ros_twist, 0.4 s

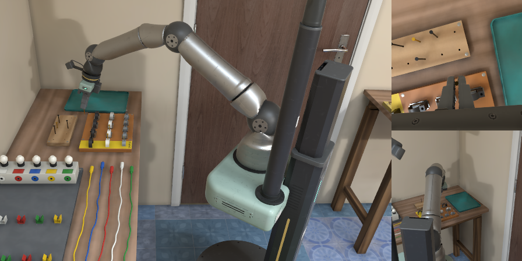R 748 96 89, 23 13 -97, 45 -89 -1, 5. Base. Camera -283 1067 866, 40 -75 -53, -85 -52 8

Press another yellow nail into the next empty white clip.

twist: {linear: {x: -0.182, y: -0.072, z: 0.022}, angular: {x: 0.04, y: 0.01, z: 0.30}}
gripper: {position: 0.000}
cmd_vel: {linear: {x: 0.000, y: 0.000}, angular: {z: 0.000}}
